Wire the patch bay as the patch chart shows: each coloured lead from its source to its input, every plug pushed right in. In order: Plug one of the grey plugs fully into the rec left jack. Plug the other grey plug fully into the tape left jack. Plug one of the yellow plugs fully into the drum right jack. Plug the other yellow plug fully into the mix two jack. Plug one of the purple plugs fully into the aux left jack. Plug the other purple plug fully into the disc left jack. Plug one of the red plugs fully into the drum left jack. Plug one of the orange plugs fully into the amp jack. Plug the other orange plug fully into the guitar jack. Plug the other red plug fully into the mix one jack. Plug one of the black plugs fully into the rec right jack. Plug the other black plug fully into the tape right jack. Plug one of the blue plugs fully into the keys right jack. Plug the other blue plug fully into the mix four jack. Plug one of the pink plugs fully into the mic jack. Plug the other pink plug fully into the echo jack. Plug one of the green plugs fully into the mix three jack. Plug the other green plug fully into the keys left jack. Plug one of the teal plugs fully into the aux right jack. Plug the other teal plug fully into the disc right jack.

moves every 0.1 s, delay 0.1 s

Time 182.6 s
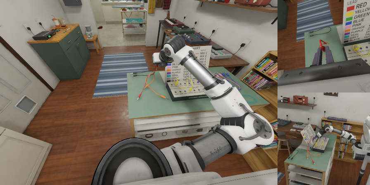C548 R533588387491574567599500512013e581577276

R532535516
R534534513
R536528506500500499500
R539523499499500499500e504514484
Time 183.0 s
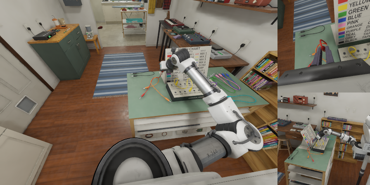C548 R546601392492575566599501512013e581584275

R541519494e504511483
R542518492499500500500e504510481
R537520492
R529522494
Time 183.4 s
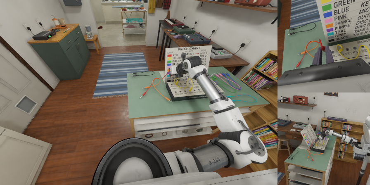C548 R565610390492576565599500512013e583590266

R518524496
R509524498
R503520499
R500513500
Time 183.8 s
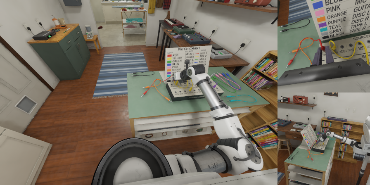C548 R570619388492576565599500512013e583596263

R499506500
hold
hold
R500500500
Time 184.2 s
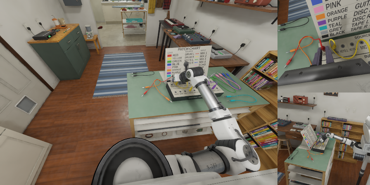C548 R570621388492576565599500512013e582597263

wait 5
R500499500
hold
hold
hold
hold
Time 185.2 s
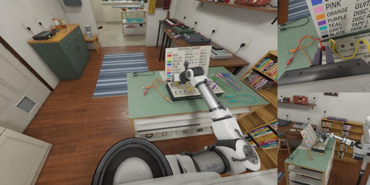C548 R570621388492576565599500512013e582597263

R500501501501500500500
R499502502504500501500e500503496
R499503503504500501500e499507496
R500503503e499505498
R500504503501500500500e499503501
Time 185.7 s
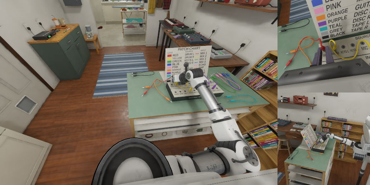C548 R569622389492573568599500512013e582598262

R500504503
R500504503
R500503503
R500503501
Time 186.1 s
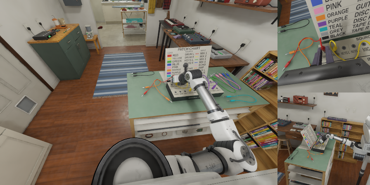C548 R569623390492573568599500512013e582600263

R500504500
R500505499
R500507499
R500508501
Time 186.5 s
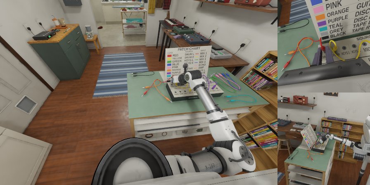C548 R569624391492572569599500512013e582601263

R500506501
R500506500
R500508500
R500509501
